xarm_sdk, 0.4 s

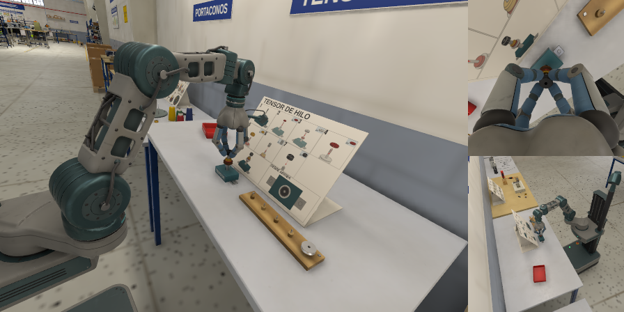R 586 -52 101, 0 0 -100, -99 16 0, 21, tips 0 -20 156, 20 0 156, 0 20 156, -20 0 156. Base. Camera 141 -557 415, 61 66 -44, 77 -63 12
arm.set_servo_cartesian([585.8, -52.2, 100.7, 179.9, -0.1, -99.3])
arm.set_gripper_position(110)
arm.move_thumb(0.0, -19.7, 155.7)
arm.move_index(19.6, 0.0, 156.3)
arm.move_middle(0.0, 20.0, 156.5)
arm.move_ring(-19.9, 0.0, 156.4)
base.move(0.0, 0.0, 0.0)

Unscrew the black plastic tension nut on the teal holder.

arm.set_servo_cartesian([585.9, -52.2, 102.6, 179.8, -0.1, -105.1])
arm.set_gripper_position(138)
arm.move_thumb(0.0, -23.2, 155.9)
arm.move_index(23.1, 0.0, 156.5)
arm.move_middle(0.0, 23.6, 156.8)
arm.move_ring(-23.6, 0.0, 156.7)
